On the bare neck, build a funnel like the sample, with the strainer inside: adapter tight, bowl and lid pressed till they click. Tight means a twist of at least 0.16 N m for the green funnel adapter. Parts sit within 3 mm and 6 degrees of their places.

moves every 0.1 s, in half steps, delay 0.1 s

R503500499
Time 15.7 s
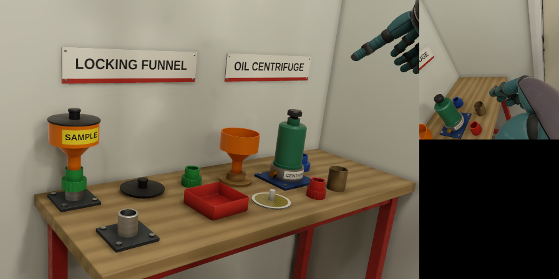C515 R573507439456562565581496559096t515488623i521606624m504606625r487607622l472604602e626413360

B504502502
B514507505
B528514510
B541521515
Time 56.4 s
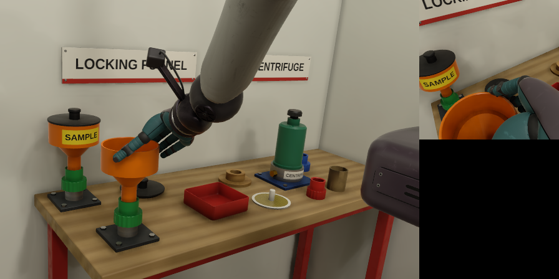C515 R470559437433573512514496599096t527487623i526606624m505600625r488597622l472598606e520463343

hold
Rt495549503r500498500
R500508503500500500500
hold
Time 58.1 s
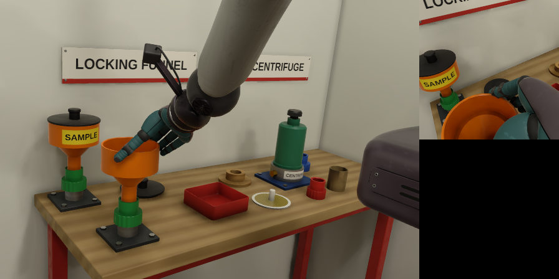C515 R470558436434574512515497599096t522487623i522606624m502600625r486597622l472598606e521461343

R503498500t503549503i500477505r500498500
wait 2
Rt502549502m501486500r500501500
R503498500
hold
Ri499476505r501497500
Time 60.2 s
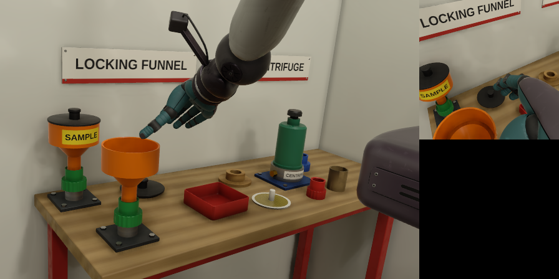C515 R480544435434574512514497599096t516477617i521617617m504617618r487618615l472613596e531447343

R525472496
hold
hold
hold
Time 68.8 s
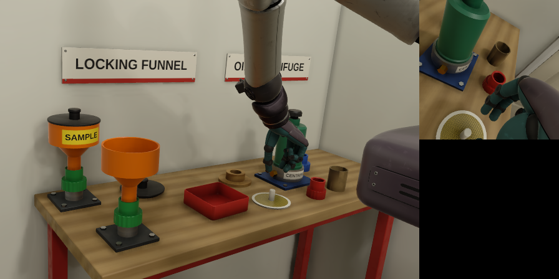C515 R545578492491599512585502553031t515524624i524570625m506570625r490540566l479539560e514468405

hold
R503512502
R503526502
R502546504
R500556507t500505500i500496500m500495500
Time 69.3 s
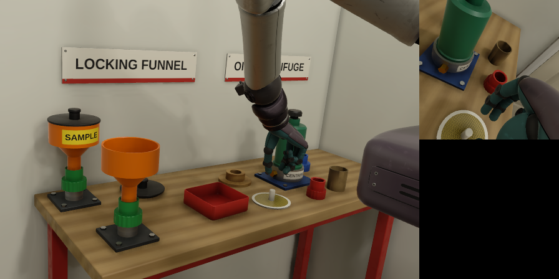C515 R545580492490599512585502553031t515524624i524570625m506570625r490540566l479539560e514470406

R499558509
R498556506t500505500i500496500m500495500
R499544504t500504500i500496500m500495500
R500530503t500504500i500496500m500495500
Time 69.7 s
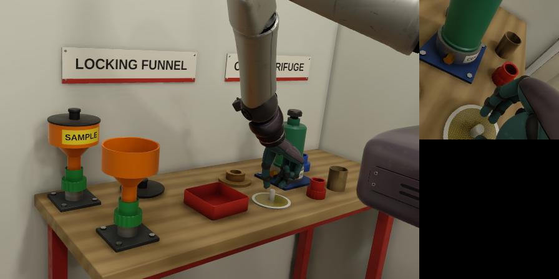C515 R545590494491599512585502553022t515528624i524566625m506565625r490540566l479539560e512478409

R500516503t500504500i500496500m500495500
Rt500504500i500496500m500495500
Rt500504500i500496500m500495500
R503498500t500504500i500496500m500494500
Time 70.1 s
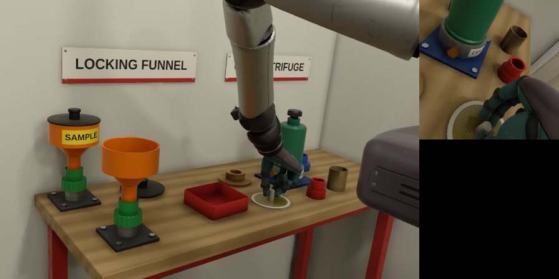C515 R545594494491599512585502553012t515533624i524561625m506559626r490540566l479539560e512482410

Rt500499500i500496500m500500499
Ri500496500
Ri500495500
Ri500495500
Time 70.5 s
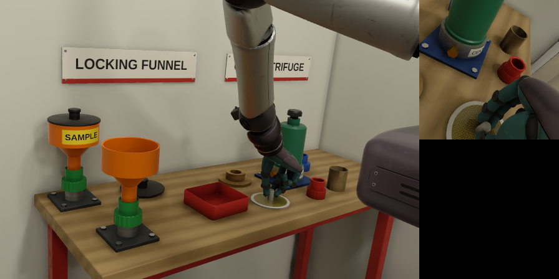C515 R545594494490599512585502553010t515533625i524557625m506558625r490540566l479539560e512481410

Rt500504499i500499500
Rt501509498i499499499m500498499r500500498l500501498
Rr500500497l501500497
Ri499497498m500497499r500500497l501500497
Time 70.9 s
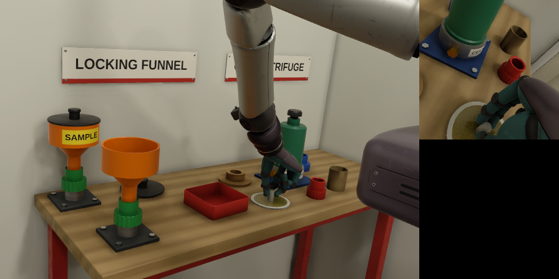C515 R545594494490599512585502553008t515533624i524554626m506558625r490540566l479539560e512481410

Rt500507498i499495498m500496499r500500497l501500497
Rt501508497m500495498r500500497
Rr500500497l500500498
Rt501508498r500500497l500500498
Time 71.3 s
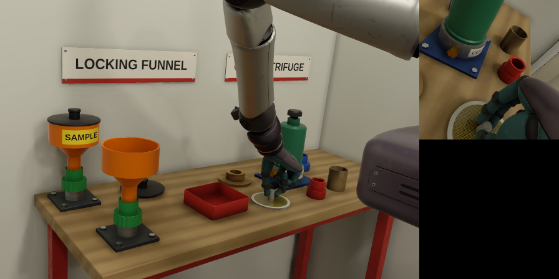C515 R545594494491599512585502553006t515535624i524555625m507557625r490540562l479539555e512481410

Rl500501498
Rr500501497l500501498
hold
R503496500
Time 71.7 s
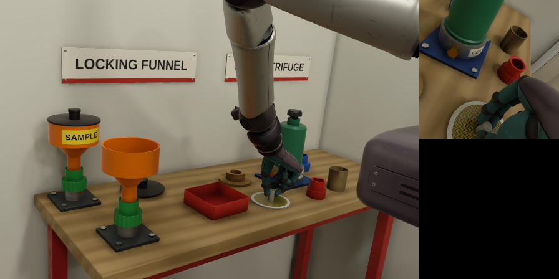C515 R545594494491599512585502553006t515535624i524555625m507557625r490540559l479540553e512481410

R503482500r500501499l500501499
R503460500
R496432499500494500500
R487408498500486500500r499501499l500501499
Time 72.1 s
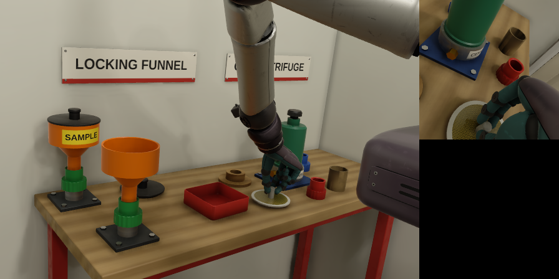C515 R545592494490599512585502553006t515535624i524555625m507557625r490542557l478541552e512479409

R465388495500478500500
R443376491500472500500
R421374484500470500500
R407380476500468500500
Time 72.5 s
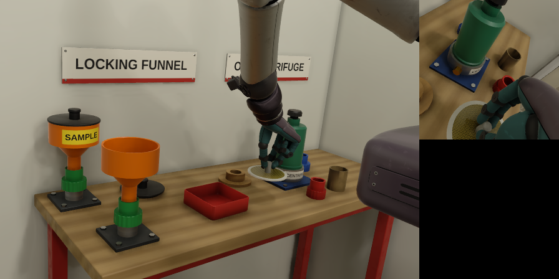C515 R539574493489599511579502562006t515535624i524555625m507557625r490542556l478542551e515465403

R395388468500468500500
R387396462500468500500t500510497m499495498r500501500
R384406453501468498500t500508498m499496499
R384416443500468500500
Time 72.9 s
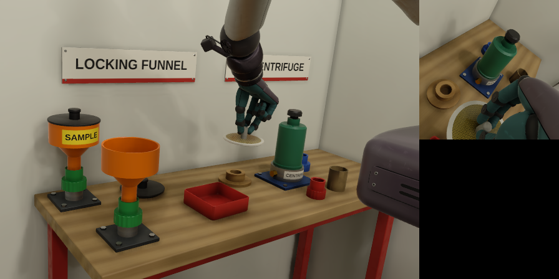C515 R521554488488599509565502576006t515535624i524555625m507557625r490543556l478542551e520451389

R382426432500468500500
R383434423500468500500m500495498
R383444413500468500500
R388456402500468500500
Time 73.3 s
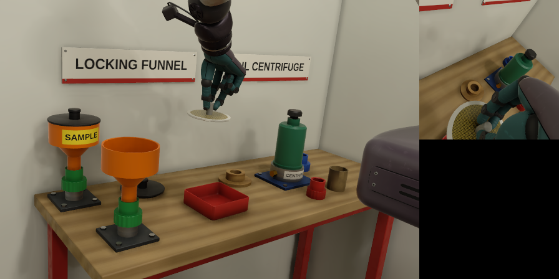C515 R503541479487599507551501586006t515535624i524555625m506557625r490543556l478542551e524445377

R395470392500468500500
R404484383500468500500
R414500376500470500500
R425516377500470500500
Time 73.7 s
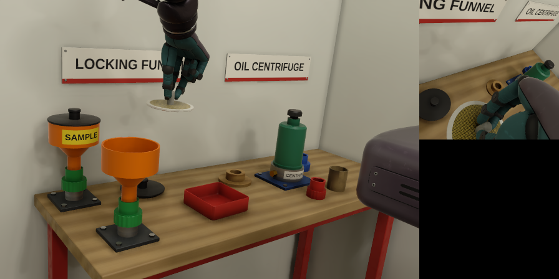C515 R481534459486599504531500595006t515535624i524555625m506557625r490543556l478542551e527442365

R446532393500476500500
R465544417500482500500
R486548451
R496544478499496502500
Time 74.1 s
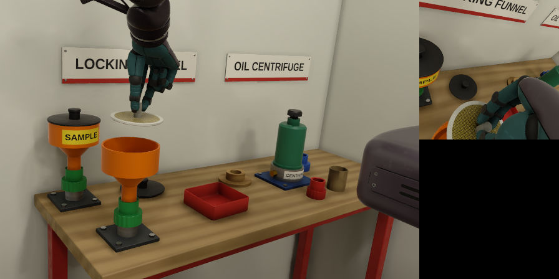C515 R469539439486599502517500599006t515535624i524555625m506557625r490543556l478542551e528444355

R502528494
R503512500
hold
hold
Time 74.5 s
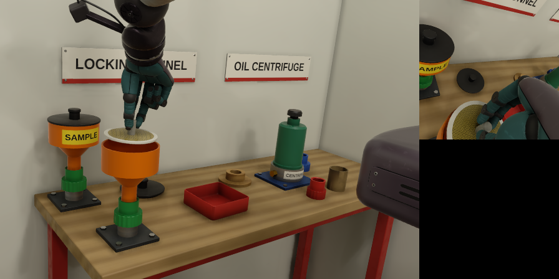C515 R468545437486599502515501599006t515535624i524555625m506557625r490543556l478542551e526447354

hold
R504502498
R505506496
R505510496
R504510498
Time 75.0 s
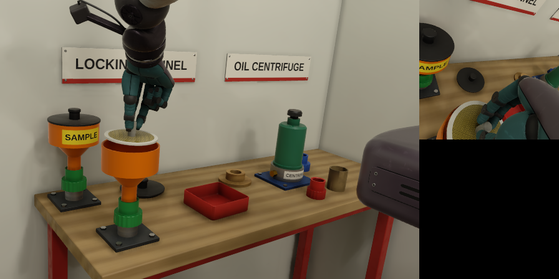C515 R468545436486599501515501599006t515535624i524555625m506557625r490543556l478542551e526447354

R503512500
R503512500
R503512500
R504512501
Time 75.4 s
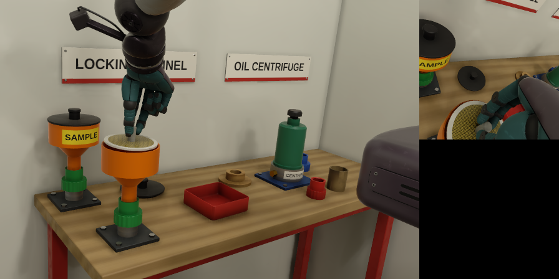C515 R468548436486599501515501599006t515535624i524555625m506557625r490543556l478542551e525448353

R504512501
R503512500
R503512500
R503512500
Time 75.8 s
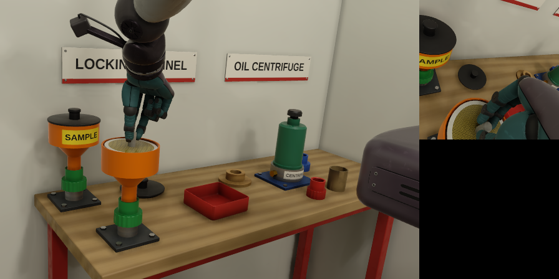C515 R469550436486599501515501599006t515535624i524555625m506557625r490543556l478542551e524449353

R503514500
R503514500
R503512500
R503512500i499497499m500495497
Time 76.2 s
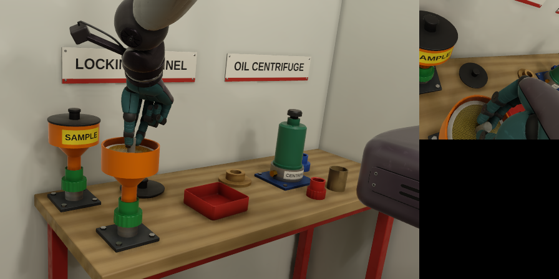C515 R468553436486599501515501599006t515535624i524555625m506557625r490543556l478542551e523451353

R503512500
R503512500
R503512500
R503512500
